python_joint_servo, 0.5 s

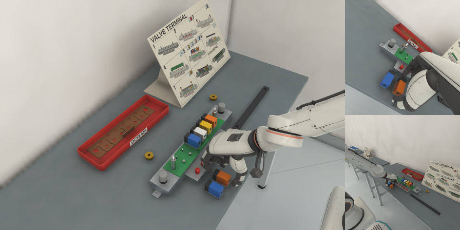R joints -6 -8 145 -42 10 45, 492 44 862, 0 0 -100, 100 -6 0, 43, tips 21 22 176, 21 111 178, 9 62 106, -14 57 94, -31 55 84. Torso joints 449. Base. Camera 306 631 1695, 38 -61 -69, -86 -51 -1
arm.servo_j([-0.101, -0.141, 2.528, -0.741, 0.175, 0.781])
arm.gripper.move(0.043)
arm.move_thumb(0.021, 0.022, 0.176)
arm.move_index(0.021, 0.111, 0.178)
arm.move_middle(0.009, 0.062, 0.106)
arm.move_ring(-0.014, 0.057, 0.094)
arm.move_little(-0.031, 0.055, 0.084)
torso.move(0.449)
base.move(0.000, 0.000, 0.000)

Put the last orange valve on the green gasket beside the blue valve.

arm.servo_j([-0.101, -0.138, 2.533, -0.790, 0.166, 0.837])
arm.gripper.move(0.039)
arm.move_thumb(0.021, 0.028, 0.176)
arm.move_index(0.021, 0.106, 0.178)
arm.move_little(-0.030, 0.055, 0.085)
